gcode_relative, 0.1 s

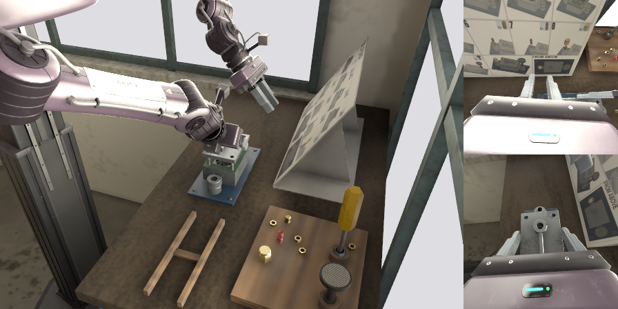R 324 257 916, -19 68 -71, 96 27 0, 85. L 370 391 976, 65 11 -75, 17 -99 0, 24. Base. Camera 788 -380 1463, -46 66 -60, 82 58 0

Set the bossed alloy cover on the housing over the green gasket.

T1 G91 G1 X0.8 Y-0.3 Z-2.6 A0.0 B0.0 C0.0 S75.5
